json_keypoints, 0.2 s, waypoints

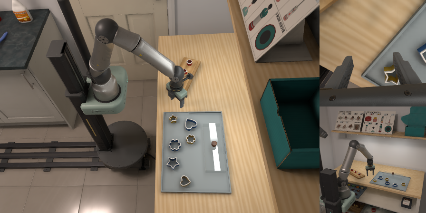R 450 -125 956, 0 1 -100, 66 -75 0, 63. Camera 445 -937 2087, -6 57 -82, 100 1 -7
{"arm": {"points": [449.9, -125.7, 1076.2, 423.2, -93.8, 956.3, 477.5, -156.4, 956.1]}}

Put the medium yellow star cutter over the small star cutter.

{"arm": {"points": [438.5, -169.1, 1074.3, 413.5, -136.1, 954.3, 463.2, -202.4, 954.3]}}
